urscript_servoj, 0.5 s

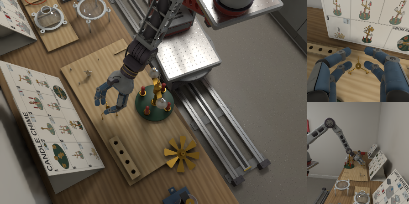R joints 69 45 108 -5 -21 94, 499 -672 105, 29 -68 -67, -92 -39 -1, 28, tips 18 -22 147, 18 22 147, -18 22 146, -18 -22 146. Torso joints 496. Base. Camera 928 -747 1143, -34 22 -92, 39 92 7
servoj([1.2082, 0.7810, 1.8830, -0.0918, -0.3579, 1.6387])
rq_move(199)
set_thumb([0.018, -0.022, 0.147])
set_index([0.018, 0.022, 0.147])
set_middle([-0.018, 0.022, 0.146])
set_ring([-0.018, -0.022, 0.146])
set_torso([0.496])
set_base([0.000, 0.000, 0.0000])

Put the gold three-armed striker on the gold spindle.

servoj([1.2070, 0.8154, 1.8818, -0.0828, -0.3916, 1.6300])
rq_move(208)
set_thumb([0.018, -0.018, 0.147])
set_index([0.018, 0.019, 0.147])
set_middle([-0.018, 0.019, 0.146])
set_ring([-0.018, -0.019, 0.146])
